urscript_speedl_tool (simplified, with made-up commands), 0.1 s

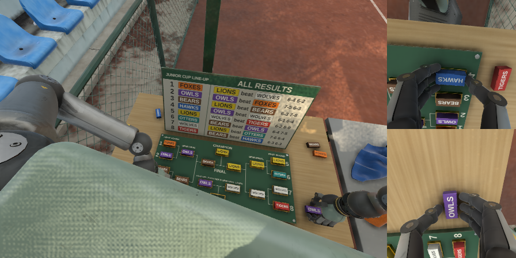R 506 774 49, -1 100 -1, -19 -1 -98, 33, tips 0 -26 145, 23 24 147, 0 24 147, -23 24 147. L -161 763 160, 0 100 0, -98 -1 18, 55, tips 0 35 145, 23 -29 146, 0 -37 148, -23 -30 146. Base. Head 20 60. Camera 798, 0 87 49, 100 0 0

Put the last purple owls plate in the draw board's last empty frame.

right: speedl(in_tool([0.004, -0.002, 0.005, 0.00, 0.00, 0.00]), a=5)
right: rq_move(210)
right: set_thumb([0.000, -0.027, 0.000])
right: set_index([0.000, -0.025, 0.000])
right: set_middle([0.000, -0.019, 0.000])
right: set_ring([0.000, -0.020, 0.000])
left: speedl(in_tool([0.002, -0.003, 0.008, 0.00, 0.00, 0.00]), a=5)
left: rq_move(142)
left: set_thumb([0.000, 0.000, 0.000])
left: set_index([0.000, 0.000, 0.000])
left: set_middle([0.000, 0.000, 0.000])
left: set_ring([0.000, 0.000, 0.000])
set_base([0.000, 0.000, 0.00])
set_head([0.00, 0.00])
